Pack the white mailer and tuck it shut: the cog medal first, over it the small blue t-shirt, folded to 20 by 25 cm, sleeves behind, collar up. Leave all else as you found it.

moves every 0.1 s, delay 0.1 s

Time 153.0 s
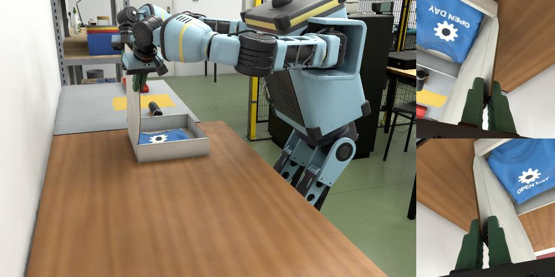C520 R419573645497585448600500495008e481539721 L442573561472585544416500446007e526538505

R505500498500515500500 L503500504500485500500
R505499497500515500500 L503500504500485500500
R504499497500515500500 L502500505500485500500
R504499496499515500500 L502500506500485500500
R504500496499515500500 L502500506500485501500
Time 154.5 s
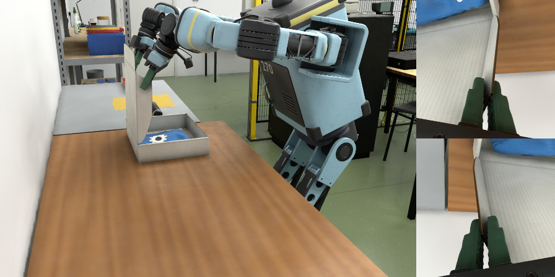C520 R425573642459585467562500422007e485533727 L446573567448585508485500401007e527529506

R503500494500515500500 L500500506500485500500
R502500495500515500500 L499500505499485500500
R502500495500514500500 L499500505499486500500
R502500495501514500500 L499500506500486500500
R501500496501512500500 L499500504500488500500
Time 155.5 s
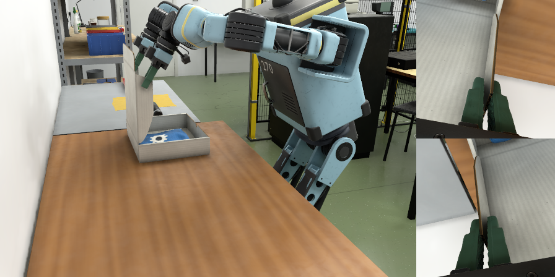C520 R426573639450585486526499403007e481531719 L445573570449585487526500403007e520526516

hold
hold
R500500499501503500500 L499500502500497500500
R500500498501506500500e498494494 L499500502500494500500
R500500496500509500500 L498500503499491500500
R500500495500512500500 L498500504499488500500
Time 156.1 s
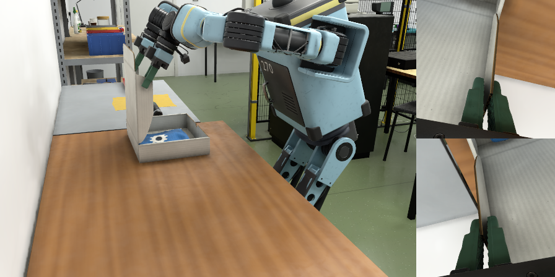C520 R426573639449585490520500402007e480530718 L445573570450585483532500405007e519526517

R500500495500513500500 L498500505500487500500
R500500496500513500500 L498500504500487500500
R500500496501513500500 L498500504500487500500
R500500495501513500500 L497499504500487500500
R499500495500514500500 L497499505500487500500
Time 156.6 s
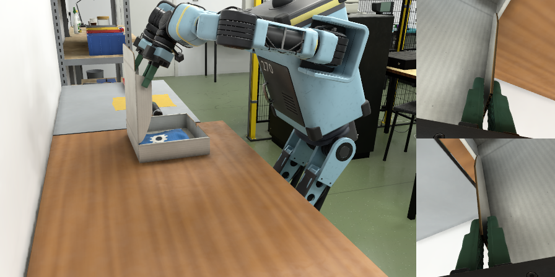C520 R427573637448585502496500400007e478528711 L444573572455585472554500416007e515525525

R499500495500514500500 L497499505499487500500
R499500496501514500500 L497500504499487500500e492497520
R499500496501513500500 L497500504500487500500e493497519
R499500495500513500500 L497499504500486500500
R499500495500513500500 L497499504500487500500
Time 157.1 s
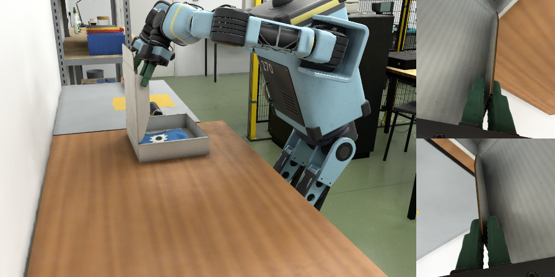C520 R426573635450585515471500404007e475527702 L443573574464585462573500431007e511524534

R500500496501511500500 L497499504500490500500
R500500497501507500500 L498500503500493500500
R500500498500504500500 L499500502500496499500
hold
hold
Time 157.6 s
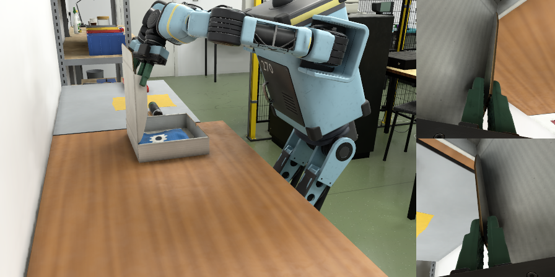C520 R426573634452585522457500410007e474527696 L442573574470585457582500443007e509525540

L500500501500500500500
hold
R500500499500499500500
R500500500500497500500 L501500500500503500500
R501500501501494500504 L501500500500507500504
R501500502501490500500 L502499499500510499500
R501500503500487499503 L503500498500513499504
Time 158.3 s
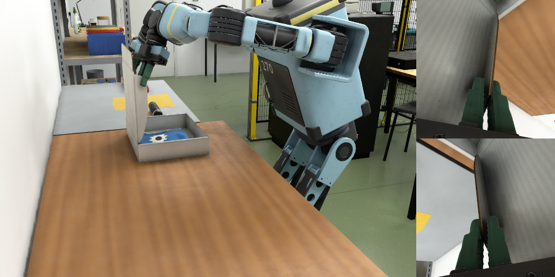C520 R426573634451585520461500408011e474527697 L442573574468585459579501439010e510524538

R501500504500486499500 L503500498500514500500
R501500503500486500503 L503500498500514500503
R501500503500486500500 L503500498500514499500
R501500503500486500505e505498517 L502500497500514499505
R500500504500486500500 L502500497500513500500
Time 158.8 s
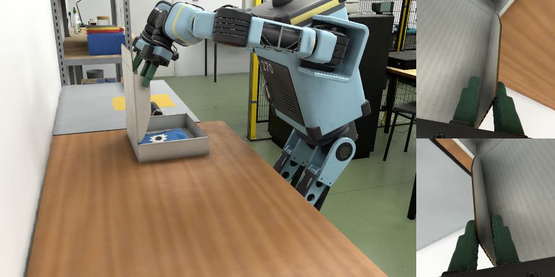C520 R426573636448585508486500401018e476528706 L444573573459585468561500421018e513524530

R500500504500486500506 L502500497500513500506
R500500504500486499500 L502500497500514500500
R500500504500487499503 L502501497500514500503
R500500503499489500500 L502501497500511499500
R500500502499492500500 L501501498500508499500
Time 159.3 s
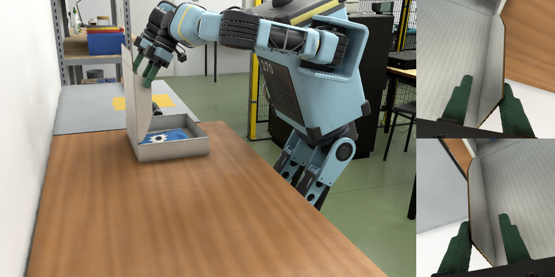C520 R426573638448585494512501401032e479529714 L445573571451585479539500408032e517525521

R500500501500496500500 L500500499
hold
hold
R500500500500500500514 L500500500500500500514
hold
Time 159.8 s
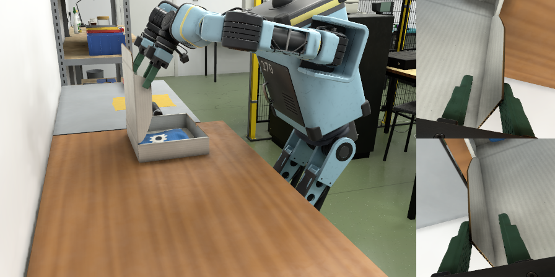C520 R426573638449585490519500402032e480529717 L445573571451585483533499405032e518525519

hold
hold
R499500500500500500514 L500500500500500500514
hold
R500500500
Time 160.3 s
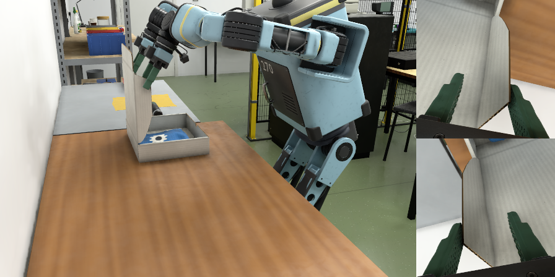C520 R426573638449585490519500402060e480529717 L445573571451585483532499405060e518525519

hold
R500500500500500500515 L500500500500500500515
R500500500
hold
hold
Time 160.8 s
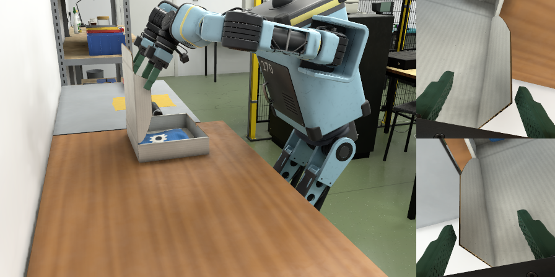C520 R426573638449585490519500402075e480529717 L445573571451585483532499405075e518525519

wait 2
R499500500 L499500499
R498500499 L498500499 B498500500
R496500498 L495500498 B495500500
R494500498 L494500498 B493499500
R492499497 L492499498 B491499500
R490500497 L490500498 B489499500
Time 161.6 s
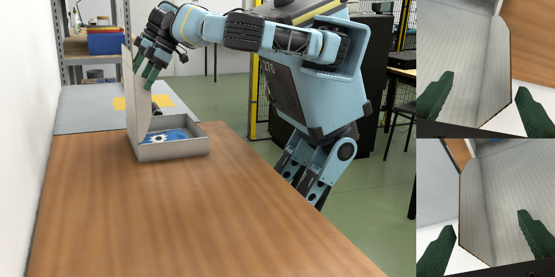C520 R426573638449585490519500402075e481530716 L445573571451585483532499405075e519526520

R488500496 L488500496 B487500500
R487500495 L487500495 B486500500
R486500495 L486499495 B485499500
R486500495 L486500495 B485499500
R485500496 L485500496 B485499500
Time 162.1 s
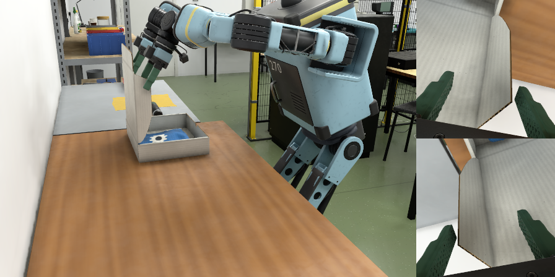C520 R426573638449585490520500402075e486530714 L445573571451585483532499405075e524527524

R485500495 L485500495 B485499500
R485499495 L485499494e497497507 B485499500
R487499496 L487499496e497497507 B485500500
R488500496 L488499497500500501500e497500506 B487500500
R489501496 L490501496e497504504 B489500500
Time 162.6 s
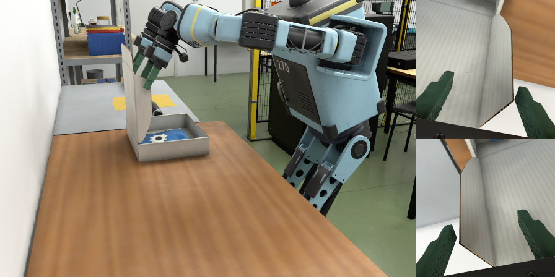C520 R426573638449585490519500402075e492531711 L445573571451585483532499405075e530527531

R490500496 L490500496 B490499500
R493501497 L492501498 B492499500
R495499499 L495498499 B495500500
R497500499 L497500499 B497500500
hold
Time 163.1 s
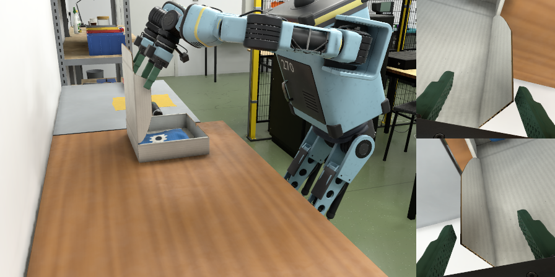C520 R426572639449585490519500402075e495531709 L445572571451585483532500405075e534528534

hold
hold
L500499500
hold
hold
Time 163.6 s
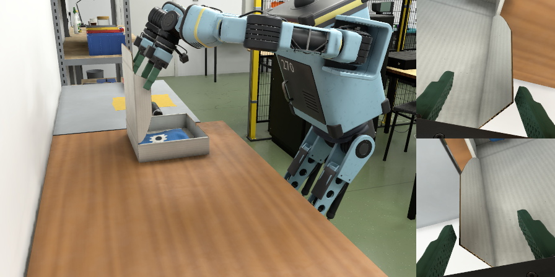C520 R426573638449585490519500402075e495531709 L445573571451585483532500405075e534528535

hold
R500500501501500497500 L501502501
R500499501502500494497 L502505501500500501497
R500498500502499490500 L503508501499500502500
R500498501503499487500 L503509501499500503500
R500498501503499486500 L503508502
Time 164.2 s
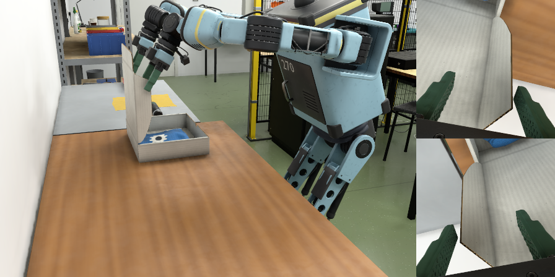C520 R426572639457590491520500402072e495530706 L446574571449584482533500405072e534529534

R500498501503498486495 L503508501499499502495
R500498501504498487500 L502507501499499503500
R500499501504499487490 L501505501499500503490
R500499500503500489500 L501503500
R500499500502500493500 L501501500500500501500
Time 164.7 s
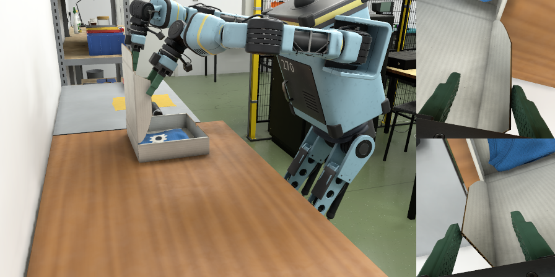C520 R426571639481598496523500403057e493529693 L447578572445581481533500406057e535530532

R500500500501500497500
R500500501500500499500
hold
R499500500500500500486 L500500500500500500486
hold
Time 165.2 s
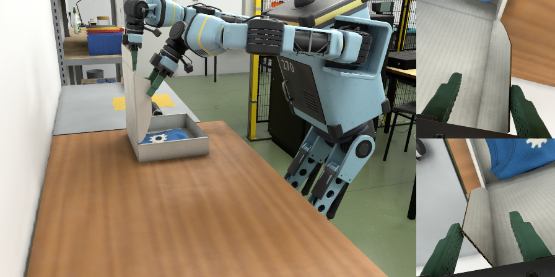C520 R427571639488599497523500403057e493529687 L447578572444581480533500406057e535531531

hold
hold
R500500500500500500486 L499500500500500500486
hold
hold
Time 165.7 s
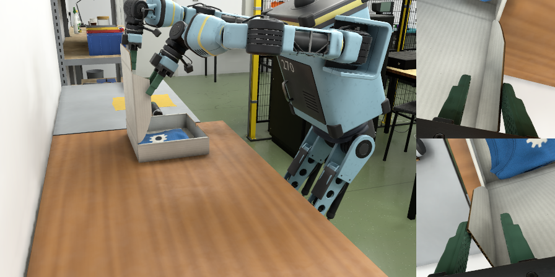C520 R426571639488599497523500403030e493529687 L447578572444581480533500406030e535531531

hold
R500500500500500500486 L500500501500500500486
hold
hold
hold
R500501499500500500494 L500501500500500500494
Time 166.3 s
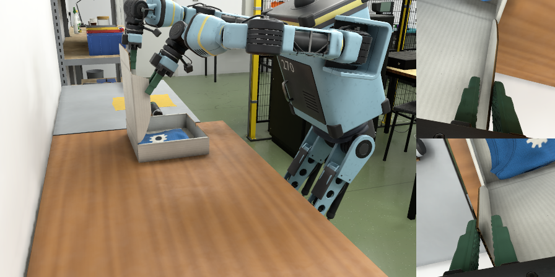C520 R426571639488599497523500403016e494529687 L447578572444581480533500406016e535531532

hold
hold
R500500500
L500500500
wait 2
L497500499
L495500498
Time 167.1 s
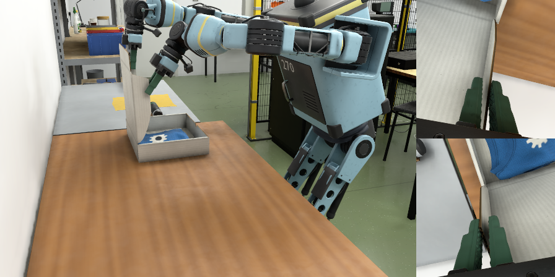C520 R426571639489599498523500403010e493529687 L447579572444581480533500406010e535531531

hold
hold
hold
R500500500500500500497 L499499500500500500497
hold
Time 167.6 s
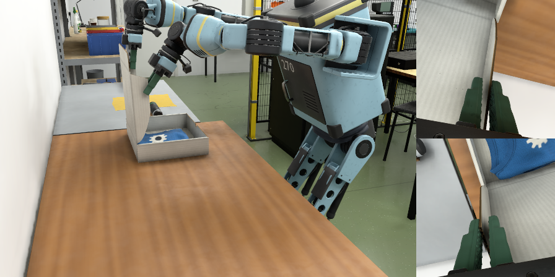C520 R426571639488599498523500403010e494529687 L446579571445581480533500406010e535531532

L500500501500500500497
R500500500500500500497
L500500500
hold
hold
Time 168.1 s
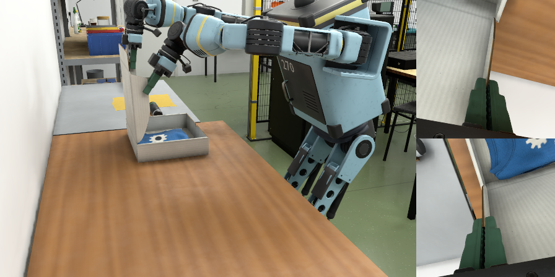C520 R426571639489599497524500403002e493529687 L446578572444581481533500406002e534531532

L500500499500500500504
R500500500500500500504
hold
hold
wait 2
R503501502499501502500 L504501500499499502500
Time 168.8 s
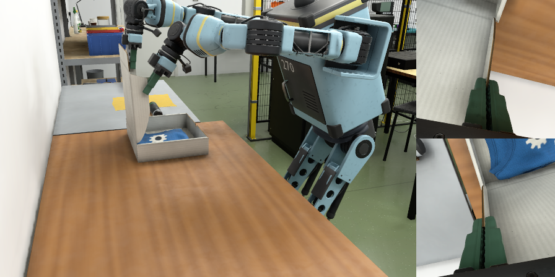C520 R426571639489599497524500403002e494529687 L446578572444581481533500406002e535531532

R508502503499500505500 L507502501498499505500
R512504505498500507500 L511503503498500507500
R516505506497501508500 L514504505497500508500
R518506506497501509500 L515505505497499509500
R518507506497500509500 L515506505497499509500
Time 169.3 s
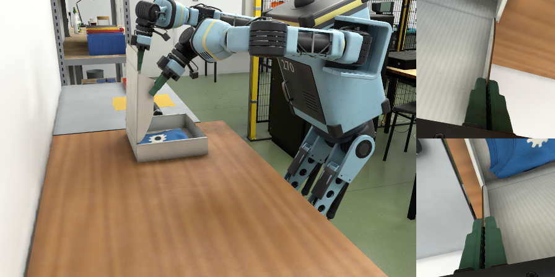C520 R432573641476597494524499403002e494530701 L451580573435573478533501406002e537531528

R518508506497500510500 L515506504497500510500
R517508506497500509500 L514507504497500509500
R516509505497500509500 L514507504497500509500e501503498
R516509505497500509500 L513508504497500509500
R516510505497501509500 L513509504497500509500
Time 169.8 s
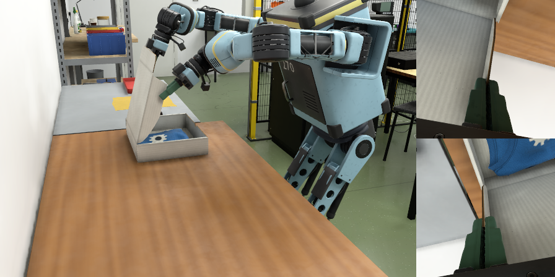C520 R441576643458590488524499403002e498532718 L458583575422557474533502406002e538534525

R516511505497500509500 L513509504497499509500
R515512504497500510500 L513510503497499510500
R515512504497500509500e507506516 L512510503497500509500
R514513504497500509500e507506515 L511510504497500509500e496507505
R514513505497500509500 L511511504497500509500e492489514
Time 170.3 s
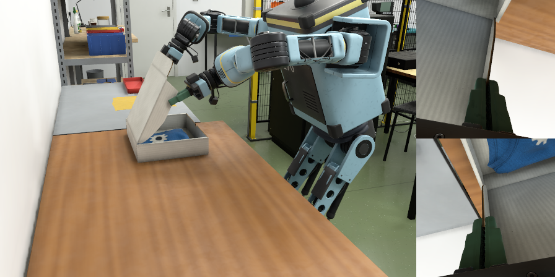C520 R449582646442580484524498403002e502536728 L465588577413540471533502406002e538539525

R513514505497500509500 L511512504497500509500e487471528
R512514504497500509500 L510512502497499509500e485466538
R512515504497500509500 L510512501497499509500e485475544
R512515504497500509500 L509512500497499509500e487483543
R511516504497500509500 L508512500497499510500e488495542
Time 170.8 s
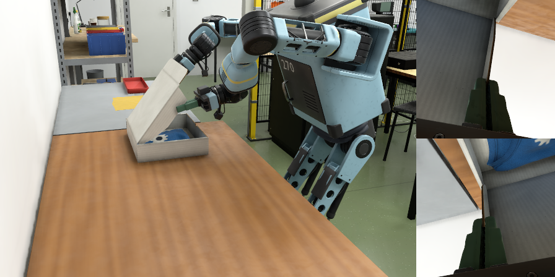C520 R456589648428566479525497403002e506542735 L471595579407522470531503405002e532528540

R510515503497500508500 L507512500497499509500e490504537
R508513503497500506500 L506510500497499508500e493509527
R505510503498500504500 L504506501498498506500e496509516
R502505502 L502503500e498506508
R501503501
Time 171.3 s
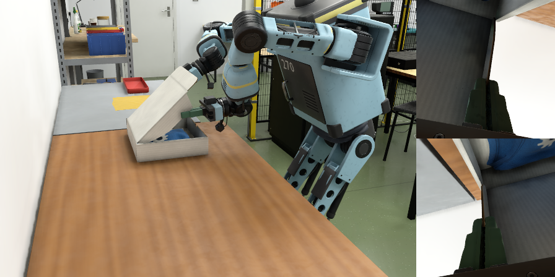C520 R460595649419554476526496403002e508549737 L474600580405507469532504405002e527529557

R500502501500501499500
R500501501
hold
R500501501500500499524
hold
hold
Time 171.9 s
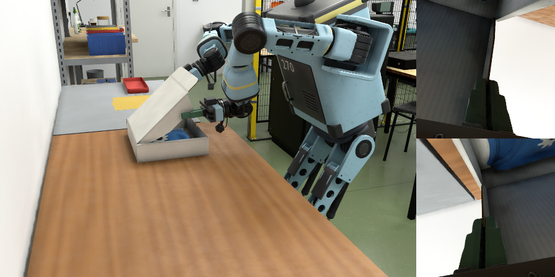C520 R460596649419554477526497403009e508550737 L474600580405507469532504405002e527530558

hold
hold
hold
R506496502
R513492504
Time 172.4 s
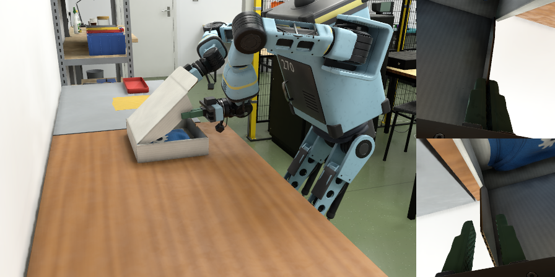C520 R461596649419554477525496403026e508550738 L474600580405508468532504405002e527530557

R520487506
R522483508500500499500
R513484517502500497500
R502486525504499496500
R496487527504498494500
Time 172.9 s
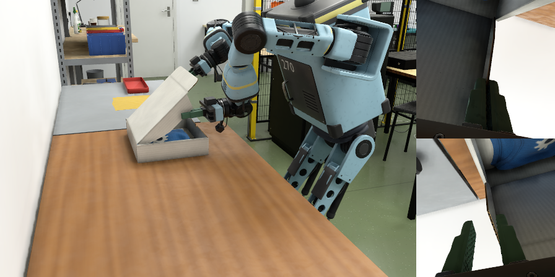C520 R469588655421557478526497403026e512547743 L474600580405508468532504405002e527530557

R495485525504497493500
R496479515504498491500e511481510
R498471505504500489503
R499468499504500489500
R499468498504500489500
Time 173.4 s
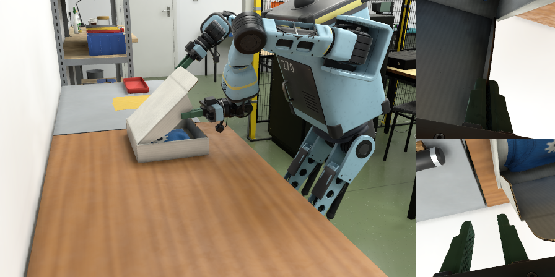C520 R468577664432570480528500404029e520538751 L474600580405507468532504405002e527530557

R500471498504500488500
R501474496504500486500
R501482486504500487500e484480478
R501490475504500489500
R501496468503501491500
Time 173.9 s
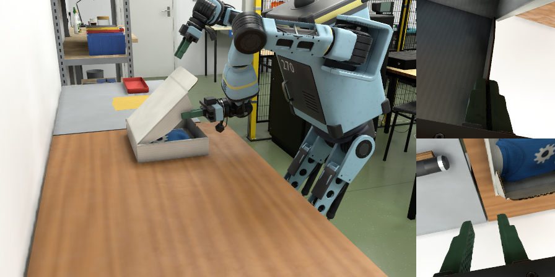C520 R468564659450585485529500404029e514528744 L474600580406508468532504405002e527530557

R502498466502501493500
R502499467502500494500
R503499467502500494500
R503501466502500495500
R504504466501500496500e488495467
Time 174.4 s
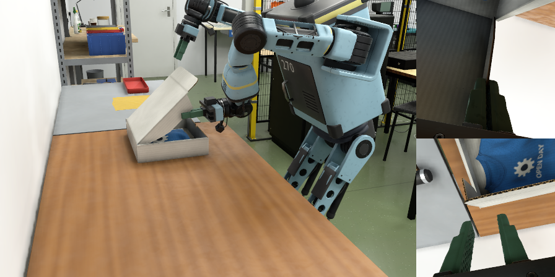C520 R469563641461592489528500404029e503523725 L474600580405507468532504405002e527530557

R505509468501500496500e490497469
R505513471501500497500e491501471
R504513477e494501478
R502510484500500499500e496502485
R501505491
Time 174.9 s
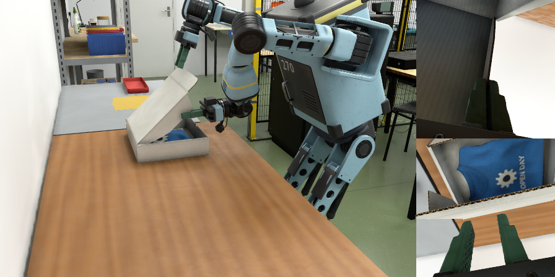C520 R471568626466594491528501404029e497522709 L474600580405508468532504405002e527530557

hold
hold
hold
R502502501
R504505502
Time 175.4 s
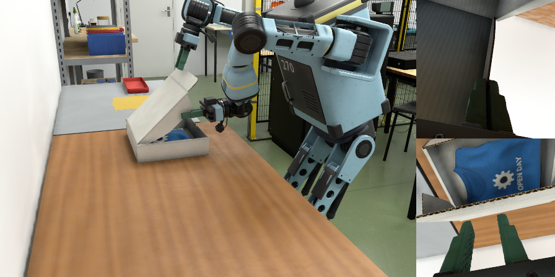C520 R471569625467594491528500404029e497523707 L474600580405507468532504405002e527530557

R507508502
R508510502500500501500
R509511502499500503500
R508512502499500504500
R507513502499500504500 L500499500500500500500
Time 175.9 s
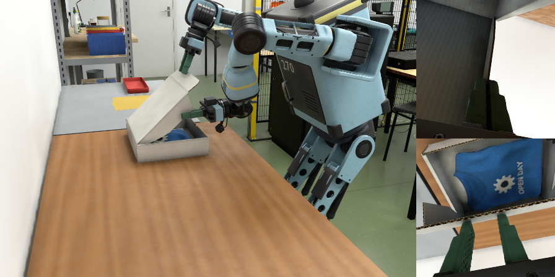C520 R475573625464593489528500404029e497524708 L474600580405507468532504405002e527530557

R505515502499499504500
R504516502498499505500 L499499499
R504516502498500506500
R503516501498500507500
R501517500498500508500
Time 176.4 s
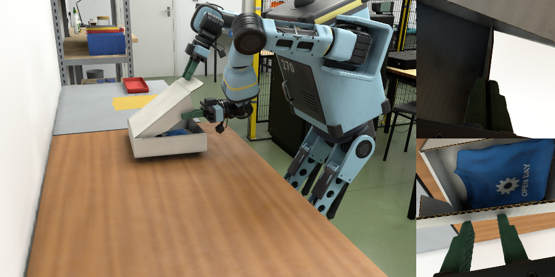C520 R477579626454588486528499404029e497527711 L474600580405506469531504405003e527531558

R500518501498500509500
R499518501498500509500
R498519500499500509500
R496518500499500509500e498509496
R496516499499500507500
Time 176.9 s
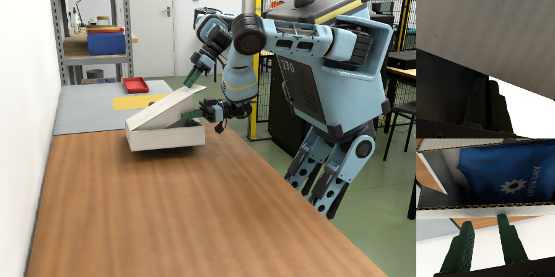C520 R478586626440578481529499404029e496532712 L474600580406506467533503406003e527531558

R495512499499501505500
R496509500500501503500
hold
hold
hold
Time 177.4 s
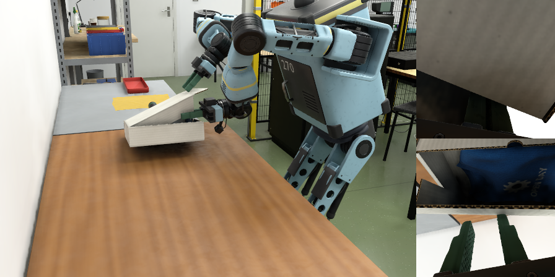C520 R476589626435573480529499404029e496535711 L474600580406506467533503406003e527531558

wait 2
R498503500 L501502502
Re498503498 L501507502e499503498
Re497507499 L501513501502502498500e497509498
Re496510499 L501517501e496514497
Re496510500 L501516501e495516497
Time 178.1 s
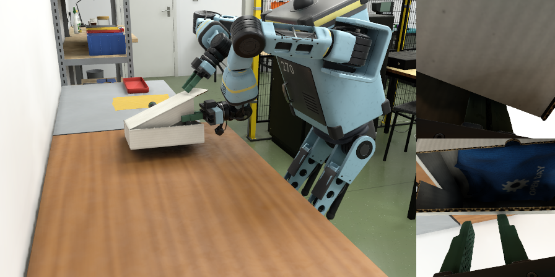C520 R476590626435573480529500404029e495536711 L474604580406507468533504406002e526534558

Re496511500 L500516500e495518498
Re497511500 L500516499e495520499
R499498500e498509500 L499512500e496517499
R500501500e498509500 L500511500e497516499
R500501500e499506499 L500507500e498510500
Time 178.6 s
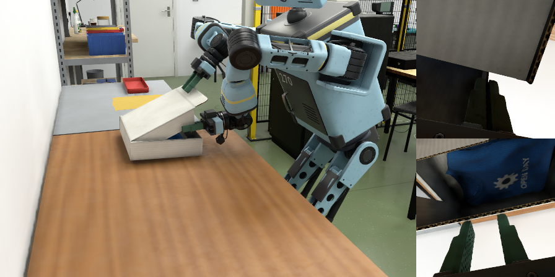C520 R476590626435573481528500404029e493542711 L474613580405508469531504405002e524542556

Re499502499 L499503499499500502500
R500501500 L500501500
L500499500
hold
hold
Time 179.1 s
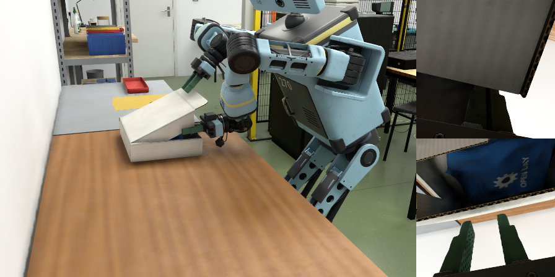C520 R476590626435573481528500404029e493544711 L474614580405507469532504405002e523545556

R500500500500501500503
R500498499500503498500
R501495499500506496500
R501492498499510495500 L501500500500500500500
R501490498499513493506 L502500501
R502490497500514492500 L502500501
